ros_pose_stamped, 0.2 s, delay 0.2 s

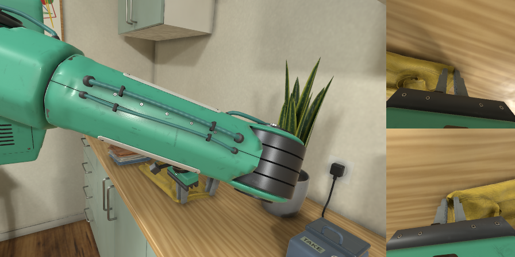R 510 -67 16, 13 12 -98, -9 99 11, 14. L 629 -68 16, -15 9 -98, 8 -99 -11, 15. Camera 135 -647 436, 55 80 -25, 83 -55 8
right_pose: {position: {x: 0.5100, y: -0.0674, z: 0.0165}, orientation: {x: -0.041, y: 0.995, z: 0.058, w: 0.069}}
right_gripper: {position: 0.0144}
left_pose: {position: {x: 0.6295, y: -0.0685, z: 0.0156}, orientation: {x: -0.995, y: -0.041, z: 0.072, w: 0.050}}
left_gripper: {position: 0.0145}

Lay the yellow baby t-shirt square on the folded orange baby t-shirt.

right_pose: {position: {x: 0.5103, y: -0.0681, z: 0.0138}, orientation: {x: -0.041, y: 0.995, z: 0.058, w: 0.068}}
right_gripper: {position: 0.0037}
left_pose: {position: {x: 0.6290, y: -0.0687, z: 0.0127}, orientation: {x: -0.995, y: -0.041, z: 0.073, w: 0.050}}
left_gripper: {position: 0.0042}
